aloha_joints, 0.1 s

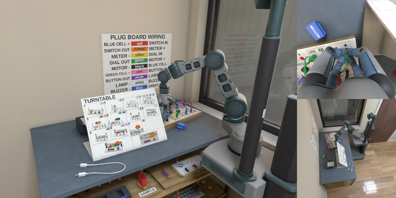R joints 29 -66 22 98 1 60 -5, 523 158 72, 1 0 -100, 75 66 0, 11, tips 0 -13 158, 14 0 158, 0 16 158, -16 0 158. Torso joints 555. Base. Camera -468 866 610, 81 -49 -33, -51 -86 2
[0.509, -1.160, 0.381, 1.716, 0.012, 1.039, -0.085, 0.07, 0.000, -0.013, 0.158, 0.014, 0.000, 0.158, 0.000, 0.016, 0.158, -0.016, 0.000, 0.158, 0.555, 0.000, 0.000, 0.000]

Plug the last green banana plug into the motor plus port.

[0.509, -1.160, 0.383, 1.717, 0.012, 1.036, -0.085, 0.00, 0.000, 0.006, 0.146, -0.014, 0.000, 0.139, 0.000, -0.011, 0.140, 0.011, 0.000, 0.140, 0.555, 0.000, 0.000, 0.000]
